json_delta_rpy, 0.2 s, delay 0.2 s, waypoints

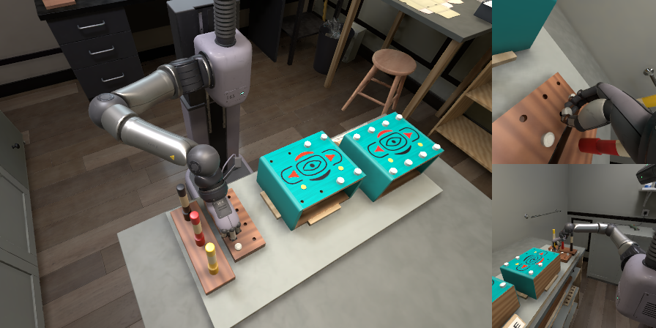R 556 -251 71, -1 0 -100, 100 0 -1, 10, tips 12 27 105, 20 50 106, 5 50 106, -8 34 53. Base. Camera 800 -374 708, -50 33 -80, 49 87 4

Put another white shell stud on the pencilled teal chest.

{"arm": {"position": {"x": 3.9, "y": 18.9, "z": 92.0}, "rotation": {"roll": -0.7, "pitch": -0.1, "yaw": 0.6}, "grip": 0.00, "thumb": {"thumb_x": 0.9, "thumb_y": 9.8, "thumb_z": -2.6}, "index": {"index_x": -1.1, "index_y": -5.2, "index_z": -1.4}, "middle": {"middle_x": -0.4, "middle_y": -5.0, "middle_z": -1.9}, "ring": {"ring_x": 0.0, "ring_y": 0.0, "ring_z": -2.4}}, "base": {"forward": 0.5, "left": -0.4, "turn_left": 0.0}}
